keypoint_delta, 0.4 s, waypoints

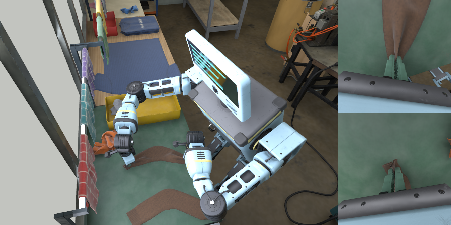R -197 1071 587, 0 100 0, -52 0 85, 5. L 119 1071 613, -6 100 2, 38 0 93, 4. Base. Camera 1086, 1 75 66, 100 -2 0

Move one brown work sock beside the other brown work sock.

R506399483493500491488500498 L490400481515500500511500491 B500500500
